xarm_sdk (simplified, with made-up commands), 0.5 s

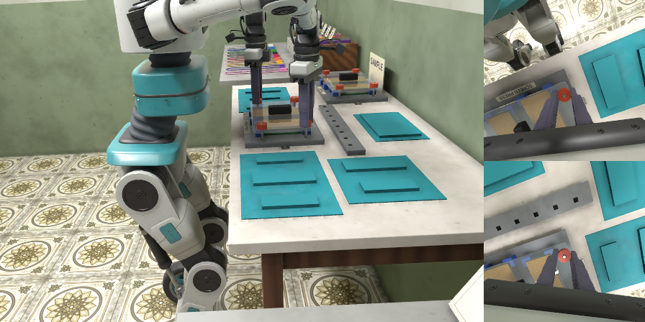R 409 -105 63, 0 -1 -100, -45 -89 1, 27. L 283 145 62, 0 0 -100, 23 97 0, 27. Base. Camera 247 -1225 437, -2 92 -40, 100 0 -5
right.set_servo_cartesian([408.7, -105.0, 62.8, 179.6, -0.2, -26.9])
right.set_gripper_position(177)
left.set_servo_cartesian([283.3, 145.0, 62.2, -179.9, -0.1, 166.6])
left.set_gripper_position(178)
base.move(0.0, 0.0, 0.0)

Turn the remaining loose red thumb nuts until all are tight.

right.set_servo_cartesian([407.7, -105.3, 62.2, 179.6, -0.1, -78.3])
right.set_gripper_position(153)
left.set_servo_cartesian([284.8, 145.3, 61.1, -179.9, 0.0, 114.9])
left.set_gripper_position(152)
base.move(0.0, -0.1, 0.0)
